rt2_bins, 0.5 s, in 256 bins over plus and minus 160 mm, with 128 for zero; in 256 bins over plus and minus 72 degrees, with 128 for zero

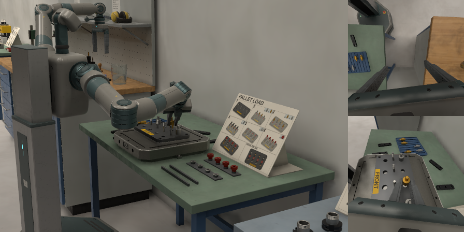R 389 -432 135, 31 64 -71, 90 -43 0, 25. L 540 467 394, 0 0 -100, 0 100 0, 128. Base. Camera -980 -2135 703, 61 75 -24, 78 -63 0

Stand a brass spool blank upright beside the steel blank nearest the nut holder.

0 128 129 119 128 128 128 255 128 128 128 128 128 128 0 128 128 128
